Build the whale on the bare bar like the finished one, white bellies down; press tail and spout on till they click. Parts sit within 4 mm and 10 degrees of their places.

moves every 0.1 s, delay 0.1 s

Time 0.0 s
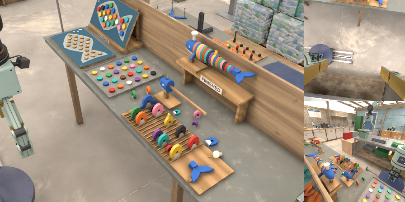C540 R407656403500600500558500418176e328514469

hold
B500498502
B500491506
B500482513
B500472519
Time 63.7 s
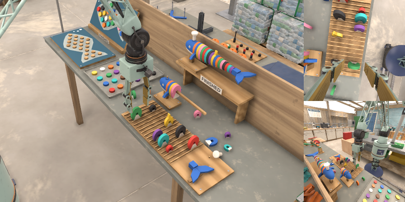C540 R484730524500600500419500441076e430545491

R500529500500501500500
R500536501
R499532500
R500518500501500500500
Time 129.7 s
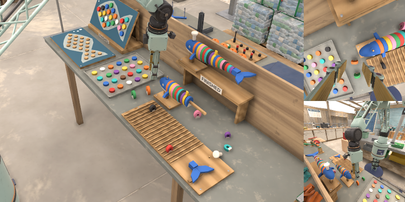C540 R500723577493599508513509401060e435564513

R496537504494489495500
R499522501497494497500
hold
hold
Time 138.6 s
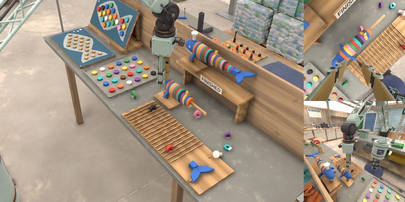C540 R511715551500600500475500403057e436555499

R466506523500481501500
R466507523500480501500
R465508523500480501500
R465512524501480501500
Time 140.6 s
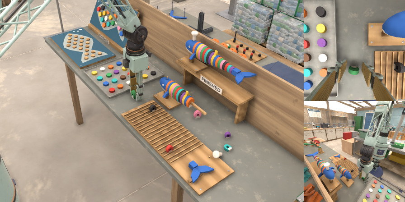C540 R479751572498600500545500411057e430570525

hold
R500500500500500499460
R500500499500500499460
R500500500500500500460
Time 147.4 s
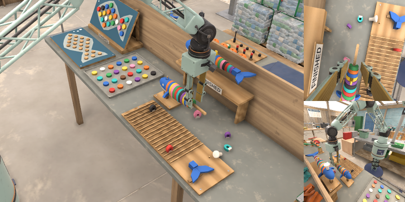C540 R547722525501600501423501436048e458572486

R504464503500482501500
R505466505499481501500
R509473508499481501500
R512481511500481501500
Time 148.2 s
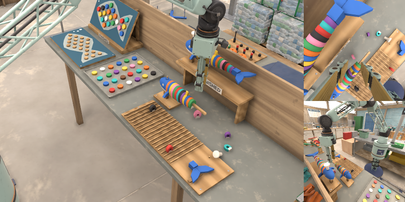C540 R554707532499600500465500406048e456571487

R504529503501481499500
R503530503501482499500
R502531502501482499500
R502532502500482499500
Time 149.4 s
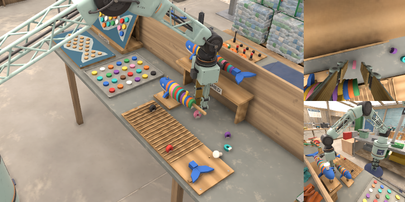C540 R556739533500600501526501403048e466591492

hold
R500500500500500500485
hold
hold
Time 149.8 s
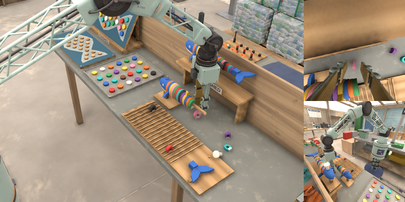C540 R556739533500600500526501403044e466591492

hold
R500502500
R500513500500503500500
R500524499500505500500
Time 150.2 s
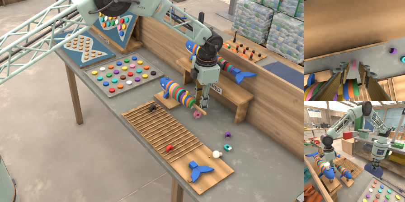C540 R556740533500600500526501403033e466591492

R500521499
R500509500500501499500
hold
hold
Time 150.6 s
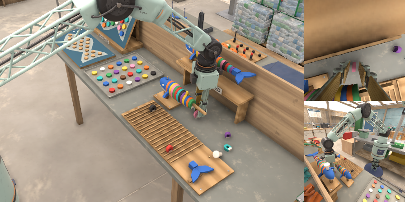C540 R556746533500600500522500402033e468595493

R500500500500500500467
hold
hold
hold
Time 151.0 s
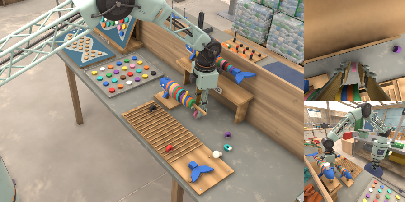C540 R556746533500600500522500402023e468595493

hold
hold
R501498500
R502484499
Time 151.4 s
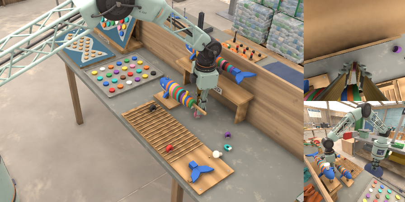C540 R556746533500600500522500402010e468595493

R503467499
R503451499500496500500
R504446498500493500500
R504448490499489501500
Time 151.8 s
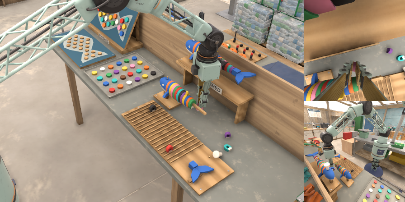C540 R557732533501600501525501403009e465588491

R506455479499487501500
R510473463500486501500
R512489450500486501500
R514503445500486501500
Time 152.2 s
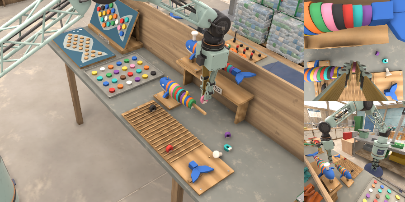C540 R560716522501600500543500410009e462578485

R512510449499488501500
R508521467499491500500
R504528485499493499500
R501521497498496499500
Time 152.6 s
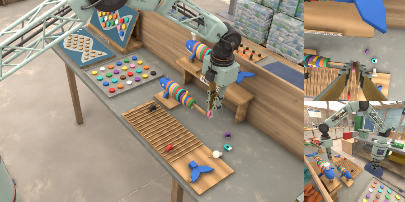C540 R565722505499600502556502417009e467579473

hold
hold
hold
R495501507501502500500
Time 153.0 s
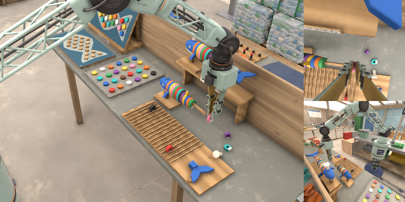C540 R565725505500600500558500419009e468581474

R490501513501504501500
R487500517
R488499518
R486500519
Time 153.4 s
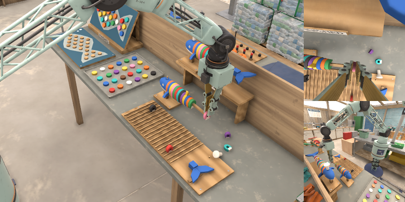C540 R561725510500600500555501417009e466580476

R484500522
R483500524500501500500
R484500523
R490500515
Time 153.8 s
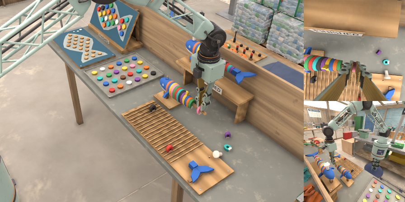C540 R554725519500600500555500416009e463577481

hold
hold
hold
R500500499501500500511
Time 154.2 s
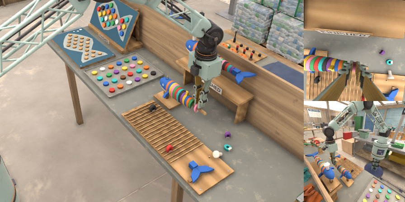C540 R553725521499600500555500416009e461576484

R500499500
R500498500
R500496500
R497486501500502500500
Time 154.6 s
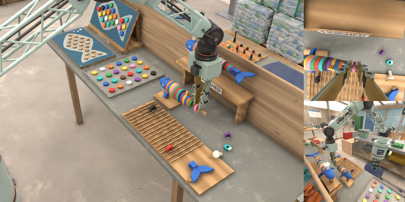C540 R553725521500600501555501416021e461576483

R493475502500506500500
R484472505500512500500
R476478508499517500500
R471489510499519501500
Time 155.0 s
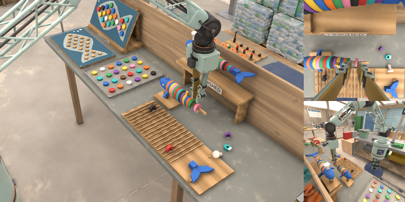C540 R548716523500600501544501410021e457570483

R471494510499519501500
R473500509500519501500
R473502509500519501500
R475503509500519501500
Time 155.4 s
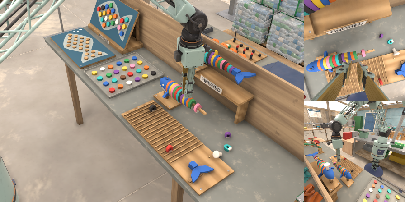C540 R537714526501600500518500402021e450561485

R475504509500519501500
R476505508500519501500
R476505508500519501500
R477505508500519501500
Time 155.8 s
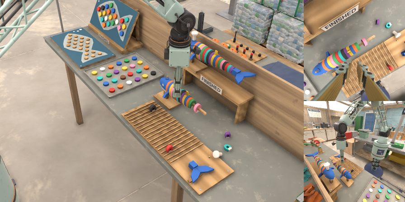C540 R526716530501600500490500400021e445557488

R477505508500519501500
R478507507500519501500
R477508507500519501500
R477510508500519501500
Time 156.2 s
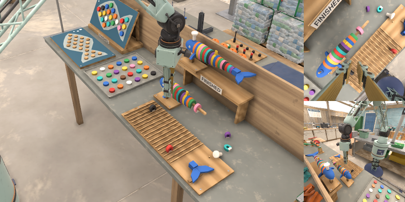C540 R517718533501600500463500407021e441554491

R478512508500519501500
R479516507500519501500
R480519506500519501500
R482525506500519500500
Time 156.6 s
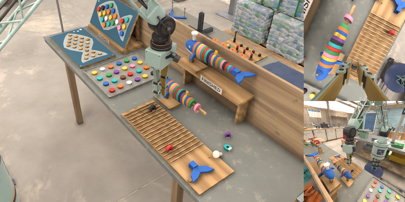C540 R508724536500600500439500421021e438554494

R486529505500518500500
R491530503501516500500
R496525502501512500500
R498515500501507501500
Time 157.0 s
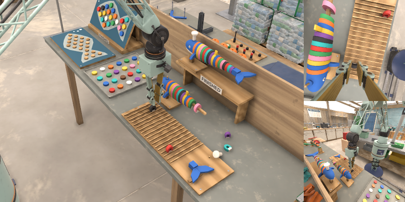C540 R503735538501600500421500438021e439558499

hold
R500500500500500500500
hold
hold
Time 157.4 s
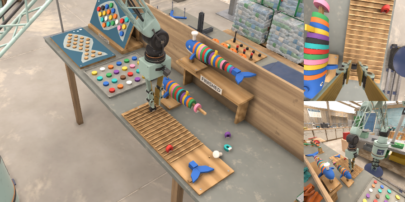C540 R503738538500600500419500442021e441560499

R500500499500500500526
hold
R500500500
hold
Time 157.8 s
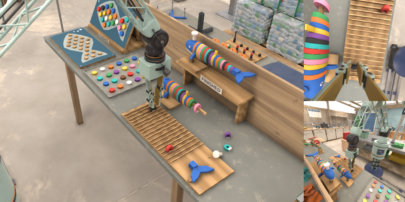C540 R503738538500600500419500442027e441560499

hold
hold
R500502500
R500511500
R500521501
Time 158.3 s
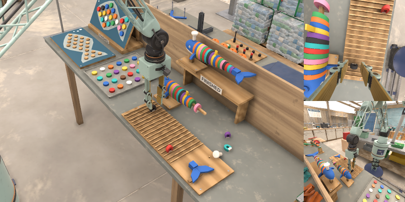C540 R503738538500600500419500442047e441560499

R500525501
R500522500
R500513500
hold
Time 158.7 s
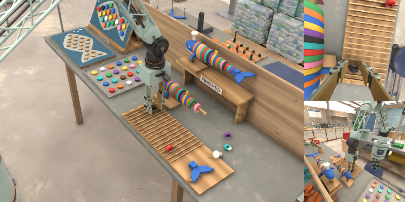C540 R503747538500600500419500442047e445566502

hold
hold
R500500500500500500460
R500500500500500500460
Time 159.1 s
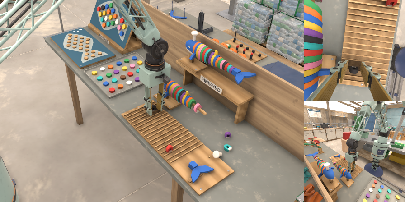C540 R503748538500600500419500442047e445567502

R500500500500500500460
R500500500500499500466
hold
R500500500500500500500
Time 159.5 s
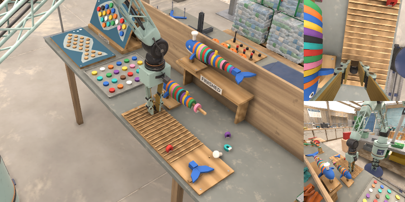C540 R503748538500600500419500441027e445567502

R500498500
R502485499
R505470497
R515461491
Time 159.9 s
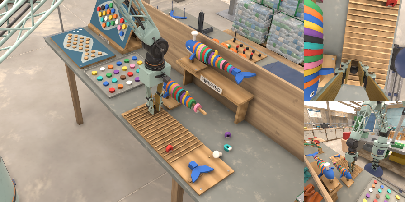C540 R503746538500600500419500441025e444566502

R526462485
R536469479
R541474475
R544481474
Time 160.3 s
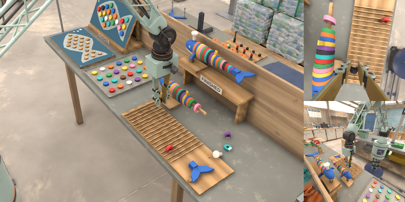C540 R512731533500600500419500441025e443559494

R545484473
R545485473
R545485473
R545485474
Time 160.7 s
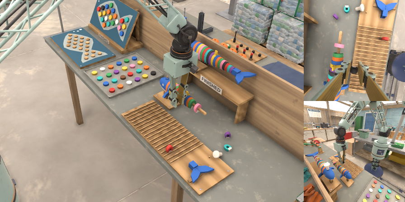C540 R530723522499600500419499441025e450561485

R546486473
R546489473
R545495474
R542509476500501498500
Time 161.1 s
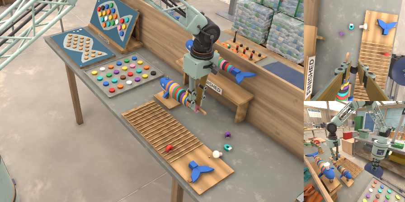C540 R549717511499600500419499441025e458567477

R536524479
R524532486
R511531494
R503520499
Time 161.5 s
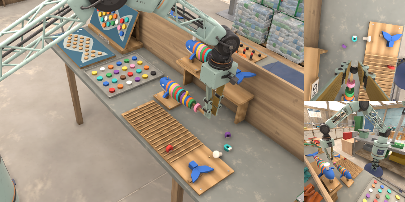C540 R563724502498600501419499442025e467580472

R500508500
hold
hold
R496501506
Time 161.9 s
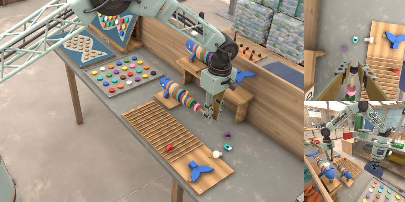C540 R564729502501600500419501442025e468581473

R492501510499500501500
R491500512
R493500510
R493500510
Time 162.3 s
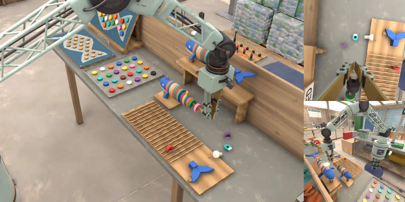C540 R562729505500600499419500442010e467581475

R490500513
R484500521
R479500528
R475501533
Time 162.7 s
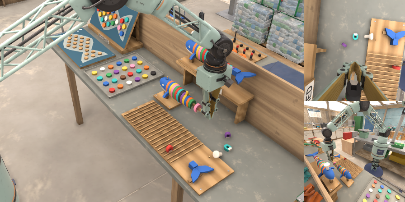C540 R561729506502600497418500443010e466579477

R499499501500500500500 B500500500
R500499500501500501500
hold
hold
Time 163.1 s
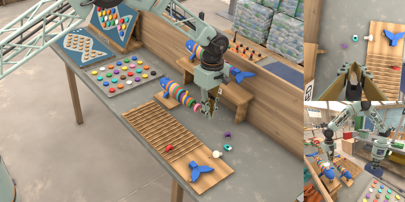C540 R561729506505600494418501443010e465578478

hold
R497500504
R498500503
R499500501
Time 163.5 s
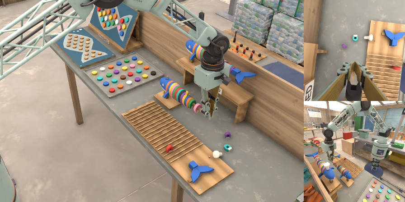C540 R561729506505600495418501443010e465578478

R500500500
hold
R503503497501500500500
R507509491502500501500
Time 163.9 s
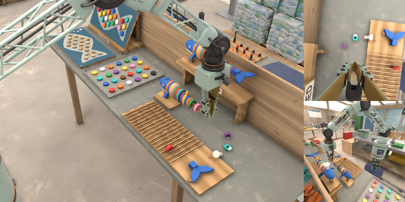C540 R561729506504600495418501443010e465579477

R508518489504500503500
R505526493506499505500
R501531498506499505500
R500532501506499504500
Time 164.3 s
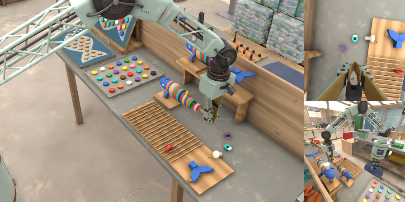C540 R564737502499600501418499442010e470585474

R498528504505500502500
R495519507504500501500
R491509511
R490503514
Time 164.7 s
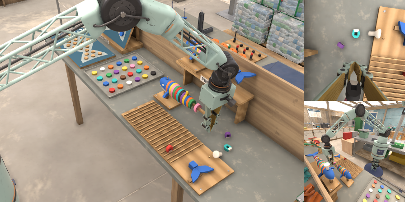C540 R562747504495600507419500442010e475593472

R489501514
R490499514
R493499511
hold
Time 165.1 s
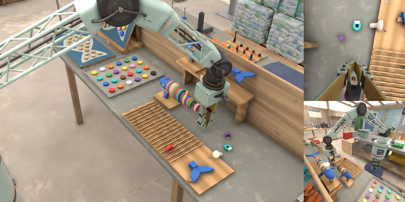C540 R558747510496600507419501442010e473591475

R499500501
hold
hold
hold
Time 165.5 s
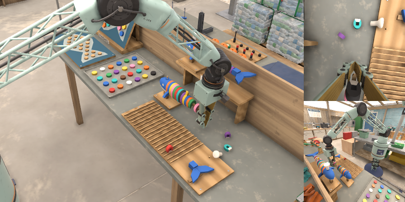C540 R558747511495600507419500442010e472591476

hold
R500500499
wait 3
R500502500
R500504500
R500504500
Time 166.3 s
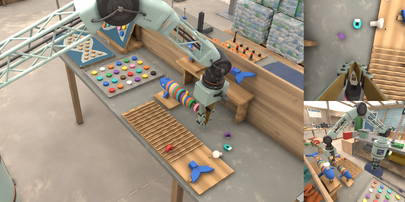C540 R558747511495600507419500442010e473591476

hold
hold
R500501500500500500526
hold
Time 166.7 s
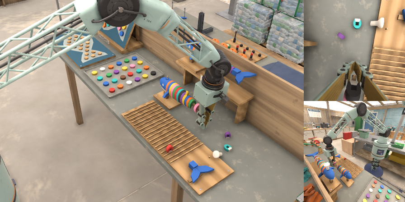C540 R558748511495600507419500442010e473591476

hold
hold
hold
hold
hold
